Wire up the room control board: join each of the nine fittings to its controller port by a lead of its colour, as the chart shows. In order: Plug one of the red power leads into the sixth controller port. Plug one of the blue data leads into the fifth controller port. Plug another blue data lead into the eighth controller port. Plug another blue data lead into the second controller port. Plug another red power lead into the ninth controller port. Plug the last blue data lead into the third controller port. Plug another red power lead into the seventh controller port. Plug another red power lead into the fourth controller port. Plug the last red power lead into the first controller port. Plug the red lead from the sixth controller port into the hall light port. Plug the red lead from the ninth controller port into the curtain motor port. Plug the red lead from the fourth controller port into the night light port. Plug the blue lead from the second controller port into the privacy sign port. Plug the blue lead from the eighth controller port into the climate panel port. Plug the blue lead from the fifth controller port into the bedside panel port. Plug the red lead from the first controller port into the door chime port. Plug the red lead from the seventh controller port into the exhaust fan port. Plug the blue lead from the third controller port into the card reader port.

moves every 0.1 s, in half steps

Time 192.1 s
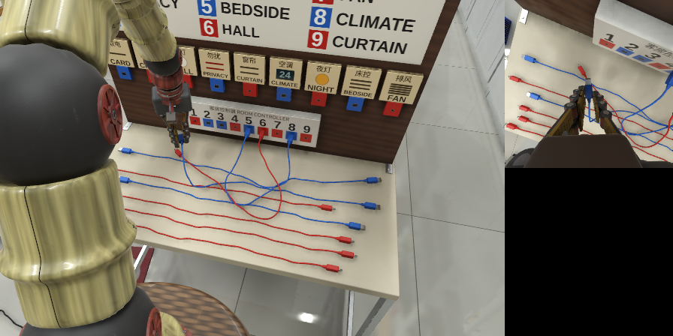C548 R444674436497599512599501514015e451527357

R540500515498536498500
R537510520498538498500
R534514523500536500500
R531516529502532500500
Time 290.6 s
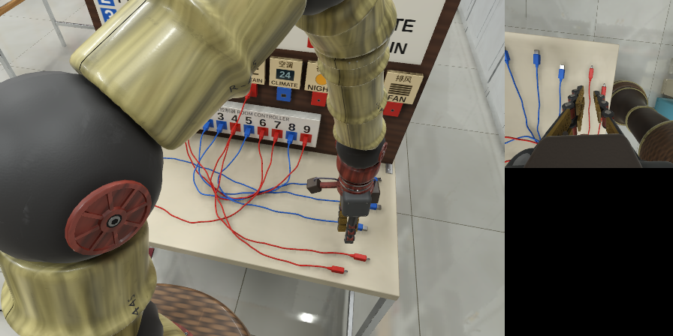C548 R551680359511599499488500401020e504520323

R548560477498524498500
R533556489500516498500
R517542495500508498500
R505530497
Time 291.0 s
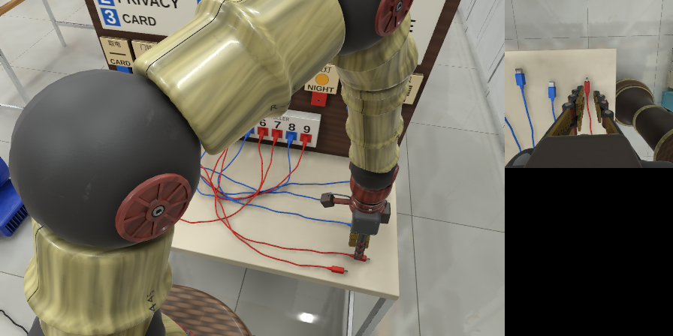C548 R557692357511599497477500403020e513530326

R500512498
R498502500
hold
hold
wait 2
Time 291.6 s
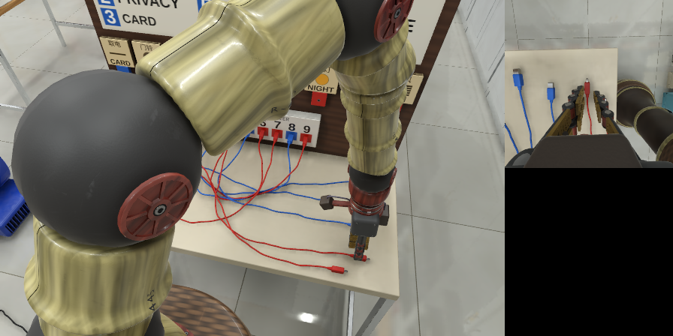C548 R557693357512599497478500403020e514531327

R496498497
R495498497
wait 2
R498496500
hold
R498498500
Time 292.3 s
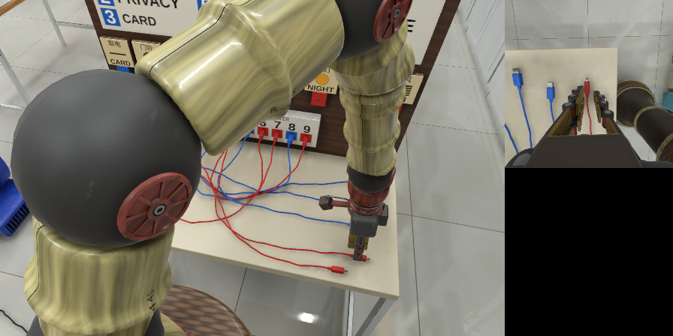C548 R557693357512599497478500403020e514531327

R500502500500502500500
R500508500500504500500
R500516502500504500500
R500520502500504498500
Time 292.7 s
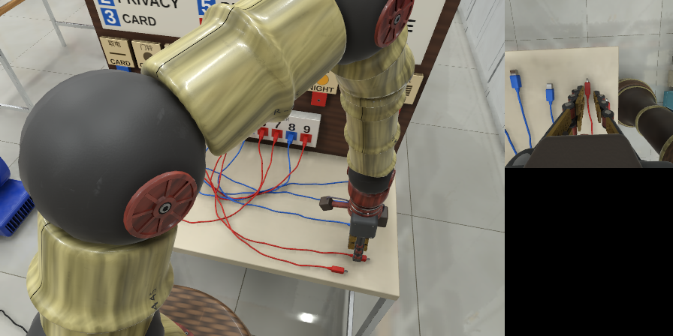C548 R557696357511599497476500403020e515533328

R500520502500504498500
R500516500
R498512500
R498506498
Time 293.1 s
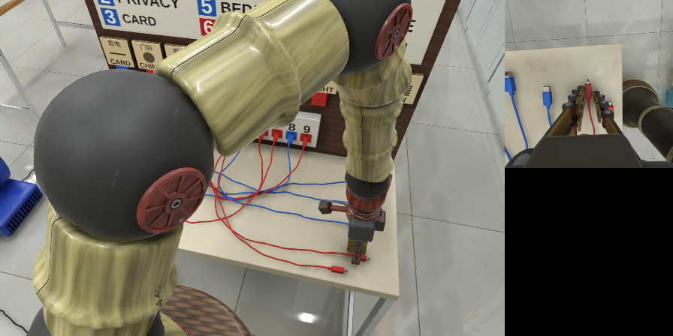C548 R558700358512599497474500404020e516537329

hold
hold
hold
R498498500500500500480
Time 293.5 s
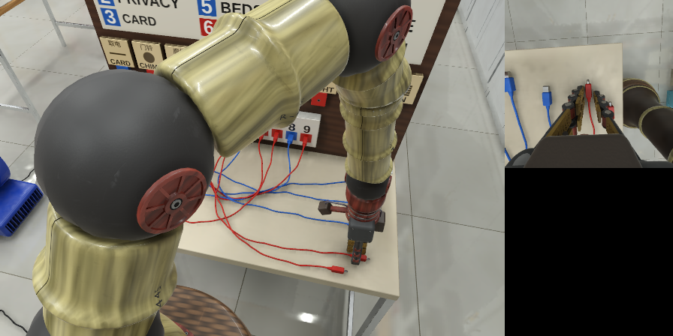C548 R557700358512599497474500403020e516537329

hold
hold
R498498498
hold
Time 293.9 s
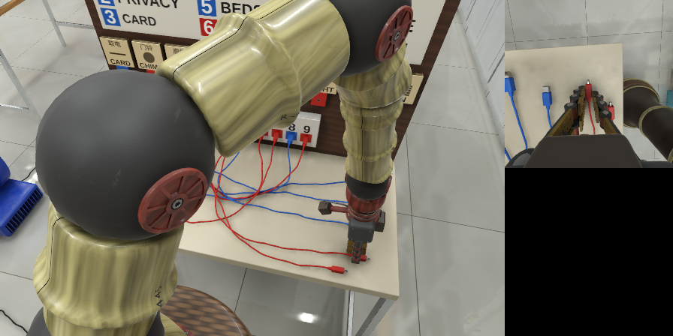C548 R558700358512599497474500403013e516537329

hold
hold
hold
hold
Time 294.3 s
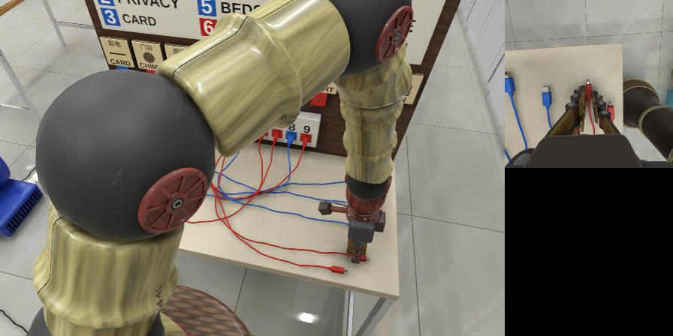C548 R558700358512599497474500403012e516537329

hold
R496490499
R493480503500498500500
R492466509500494500500
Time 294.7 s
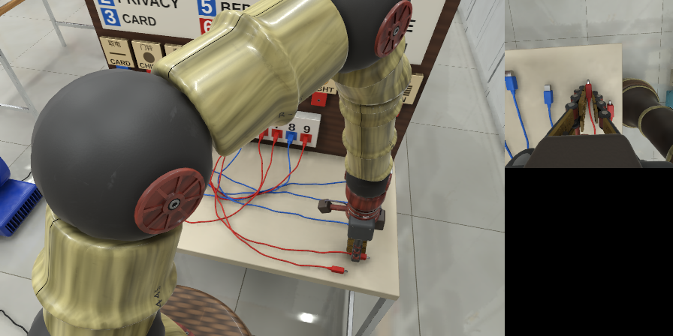C548 R557698358512599497475500403012e516536329

R489456514500488500500
R487446524500480500500
R485440532500472500500
R486438538500466502500
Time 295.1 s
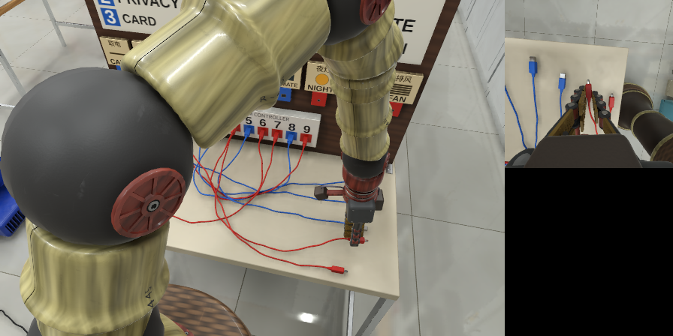C548 R555687364513599499491500400012e510528328

R485438540500464502500
R485438540500464502500
R485438540500464500500
R487438544500464500500
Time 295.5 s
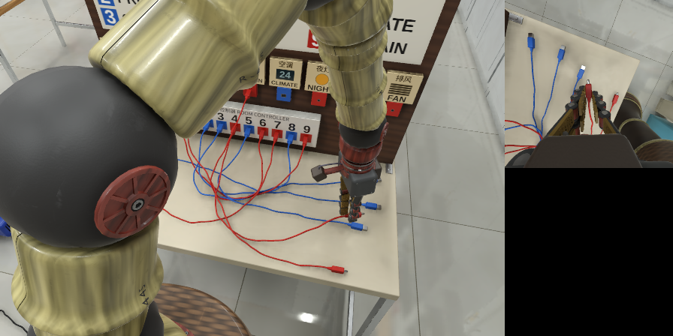C548 R552675373512599502518500402012e504521327

R485442544500464500500
R486446548502464502500
R485450552502464502500
R486454556500464500500
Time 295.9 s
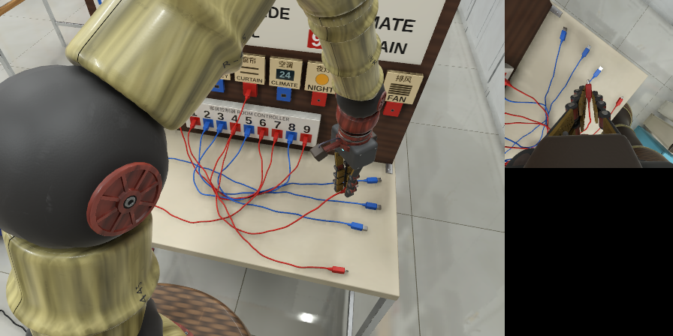C548 R549665382511599505541500409012e500516327

R486456558500462500500
R484458558500462500500
R484456558502464500500
R486456558502464500500
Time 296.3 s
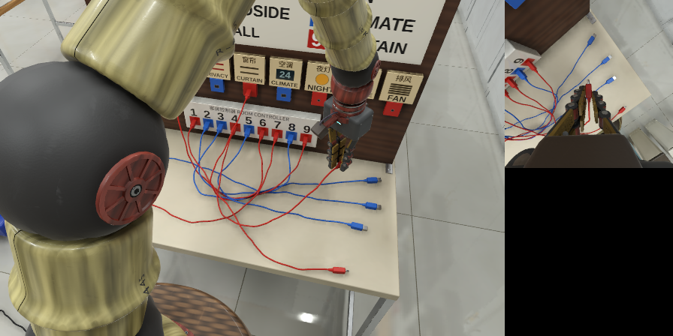C548 R546655396509599508566500425012e496514330

R486456558502464500500
R484462558500464500500
R479464559500464500500
R477470561500464500500
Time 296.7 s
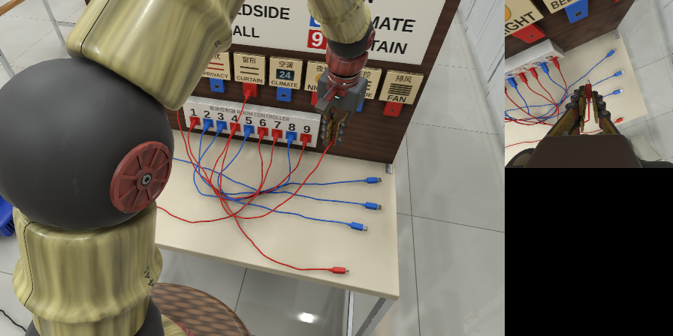C548 R543648409507599510584499446012e494514333

R473478560502464500500
R469488559502464502500
R467494558502466500500
R473500560500474500500
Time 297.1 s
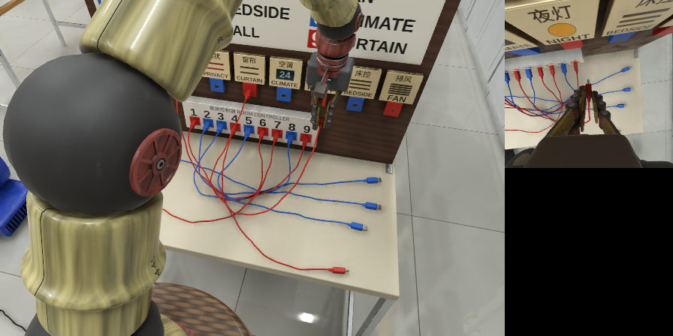C548 R537647422504599511595500468012e493517339

R484502558502480500500
R494504550502488500500
R503504542
R504502529
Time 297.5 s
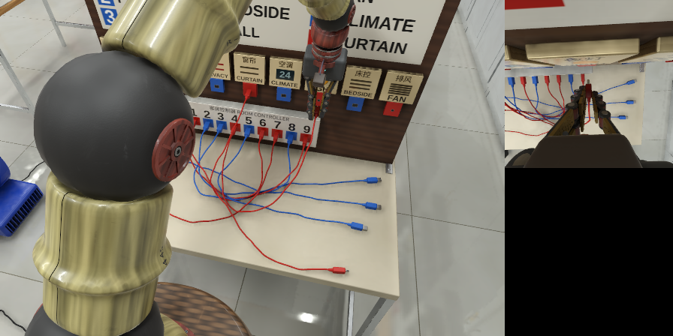C548 R537648433503599511597500475012e494522346

R503500517
R500496508
hold
R498498498500498500500
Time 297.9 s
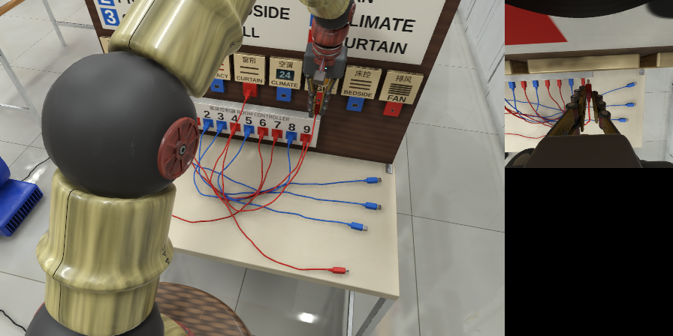C548 R537648435503599512597500475012e494524347

hold
R498498498500500500500
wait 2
R498496502
R499496506500498500500
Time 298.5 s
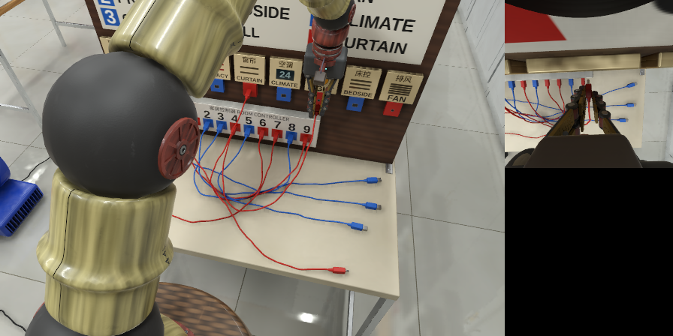C548 R537648435503599512597500476012e494524348

R500496508
R500496508
R501494506
R501496506
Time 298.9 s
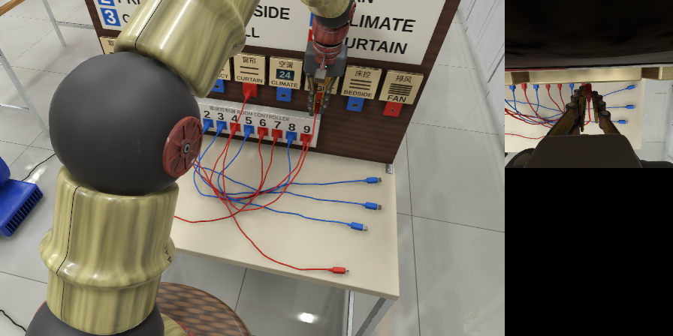C548 R537649437502599512597500477012e495525349

R500496508
R500496508
R500494510502500498500
R500494508
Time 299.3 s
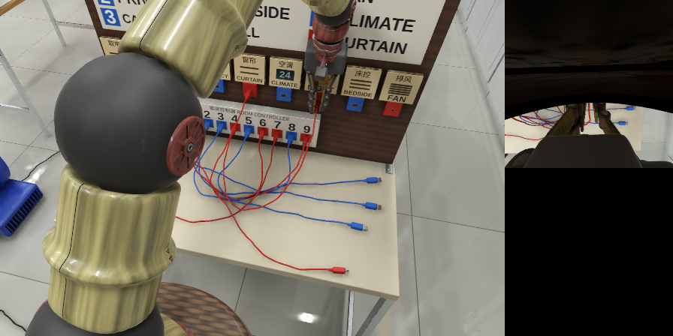C548 R538648439502599512597500477012e495526350

R502494511
R503494515504500499500
R505492517
R505492517
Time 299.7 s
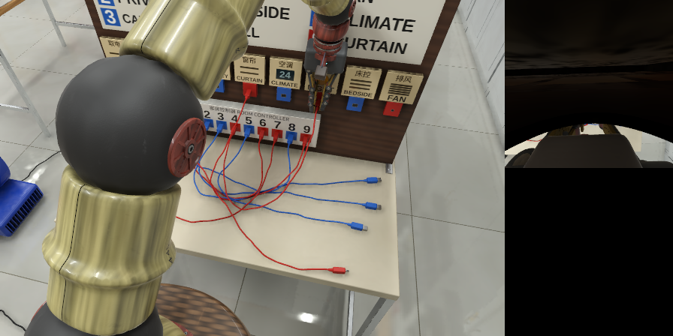C548 R538648440502599512597500477012e495528351

R506490520507502497500
R504490519
R503490513505500497500
R502492509
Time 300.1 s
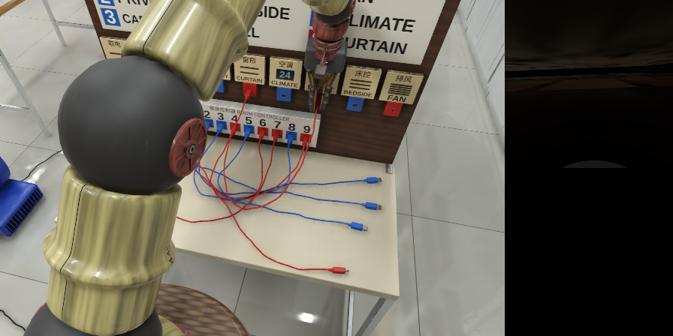C548 R538648442503599512597500476012e495529352

R501494504502500498500
R500496500500500500500
R499496496
R498498491500500502500
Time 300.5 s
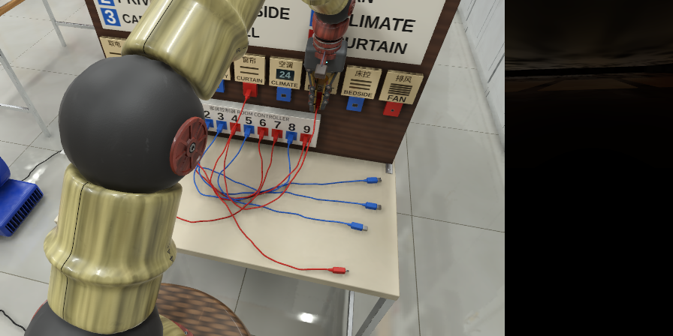C548 R538648442503599512597500477012e495528352

R498498491498500502500
hold
hold
R498498491498500500510
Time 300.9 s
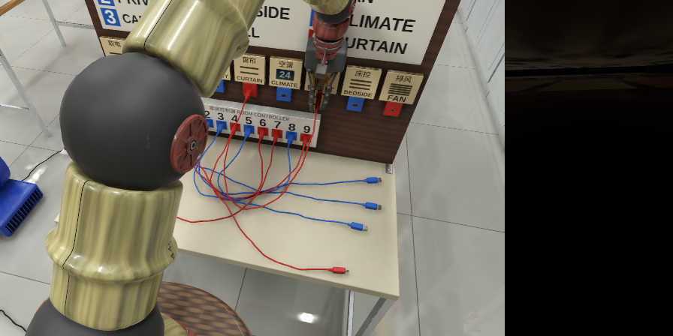C548 R538648442503599511597500477012e495528351

R498498491498500500509
hold
hold
hold
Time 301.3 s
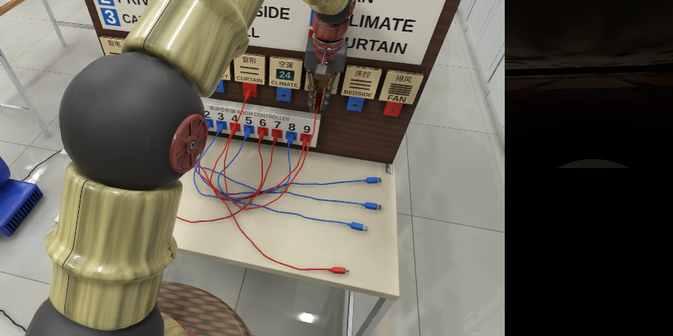C548 R538649441503599511597500477017e495527351

hold
hold
R496492499
R497482493500502500500
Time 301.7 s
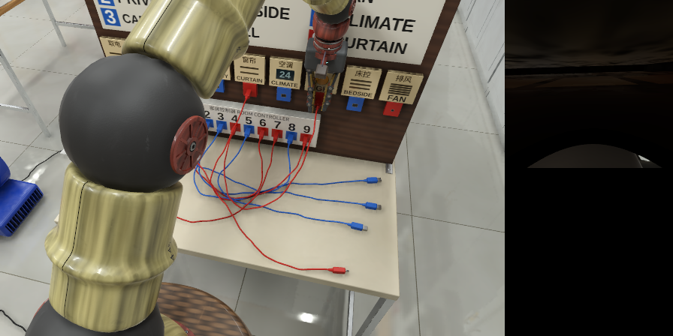C548 R538648441503599510597500477021e495528351

R499470484500506500500
R502466472500512500500
R507466458502520500500
R511470449500526500500
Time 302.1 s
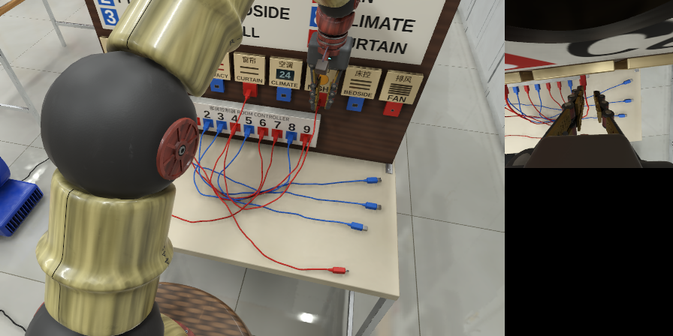C548 R539643435503599511595500469021e494522346

R514480442500532500500
R519492441500536500500
R523504441500538500500
R526512446498538500500
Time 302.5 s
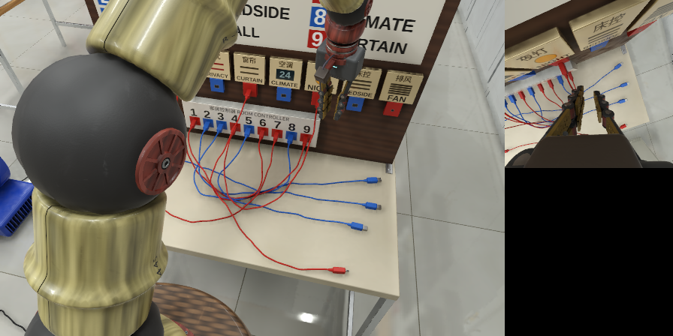C548 R543641423506599510584501446021e494517339

R529524449498538500500
R533530452500538500500
R533532452500538500500
R533532450500538500500
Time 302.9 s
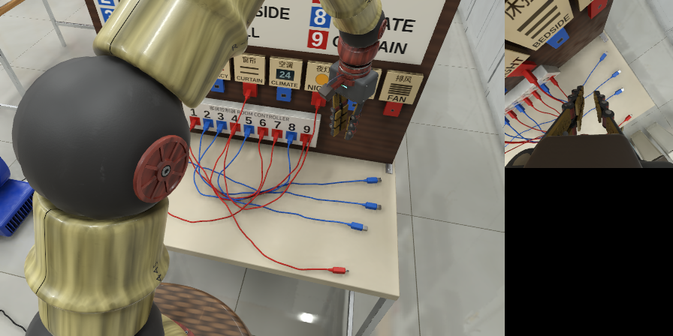C548 R551648412508599508563501422021e498517337

R533532452498536498500
R533532452498536498500
R532534456500538498500
R531538460500538498503
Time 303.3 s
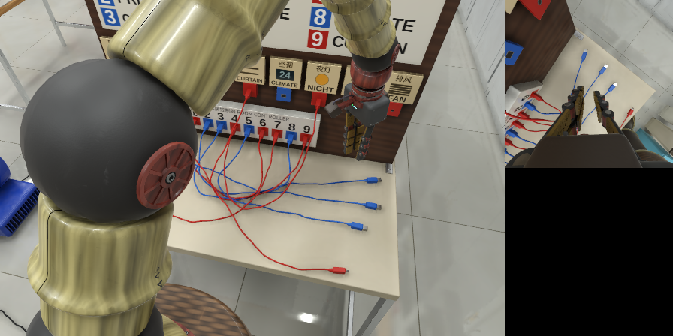C548 R559656403510599505539501408021e502520335

R529542467500536498500
R528548475500538500500
R526554481500538500500
R527556487498538498500
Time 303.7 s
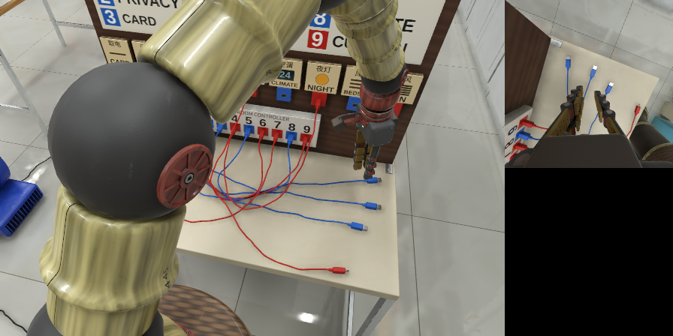C548 R565668398511599502512500401024e508526337

R527558489498536498500
R526556491500536498500
R522560490502534498500
R518562492500528498500
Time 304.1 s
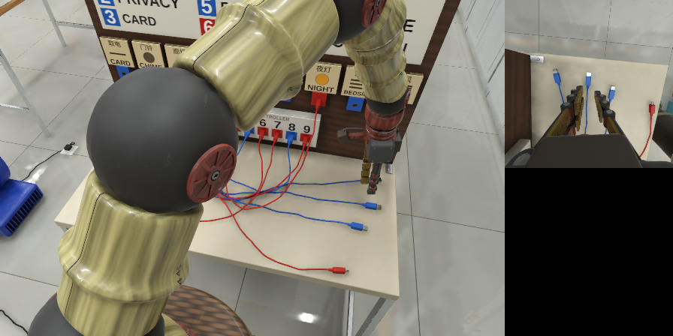C548 R571681397511599498486500401024e514536341

R514560493500520498500
R509552496500514498500
R503536496
R498522498
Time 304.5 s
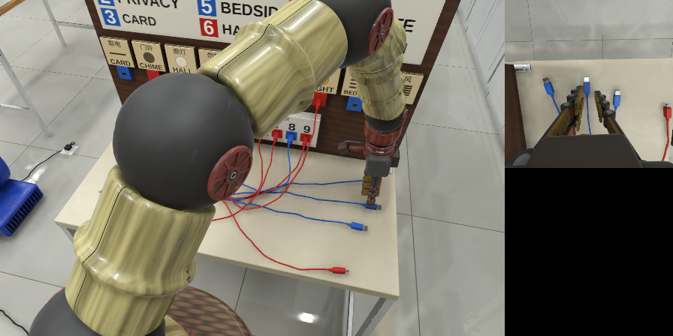C548 R573692396512599497478499402024e518545345

R496508497
hold
hold
hold
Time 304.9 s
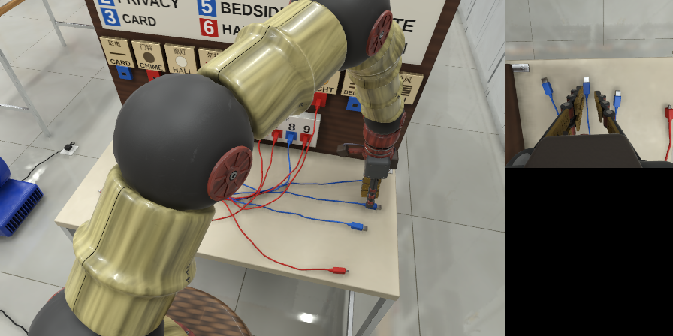C548 R573693396512599497478500402024e518546345

R500500502500502498500
R499504504501502496500
R497510504499500494500
R497514504499500494500
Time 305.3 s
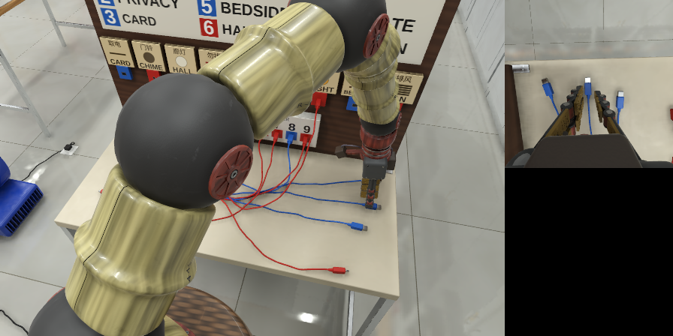C548 R573695397515599497478500403024e518547346

R498516502499502494500
R500516500499502496500
R498510500
R498506500
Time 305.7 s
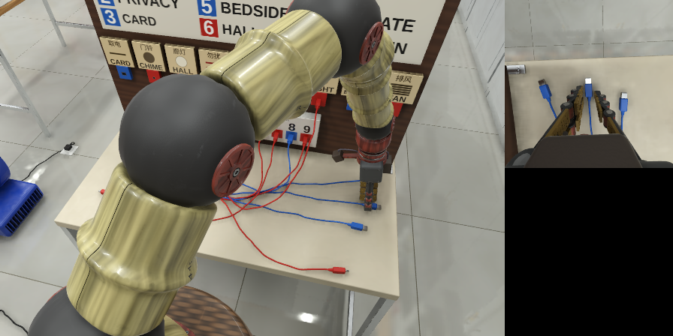C548 R573699397517599496476500403024e518550348

hold
hold
R498494498500500498490
hold
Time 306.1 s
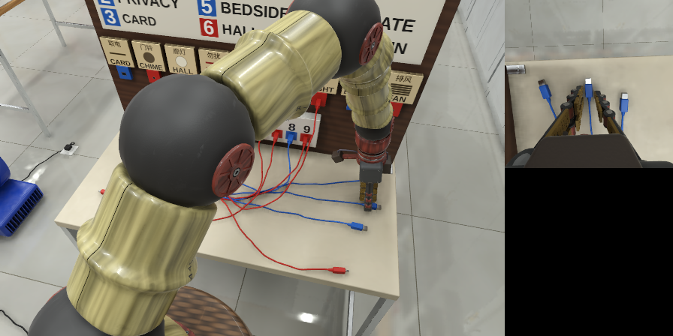C548 R573699397517598496476500403024e518550348

R496496499500500500500
hold
hold
hold
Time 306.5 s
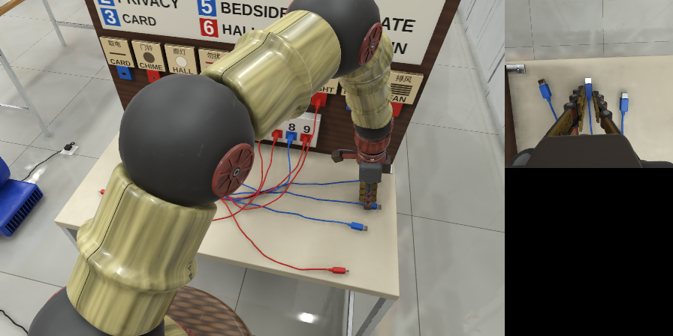C548 R573699397517598496476500403016e518551348

R498496498
R498498498
R498502498
R498504498
R498506498
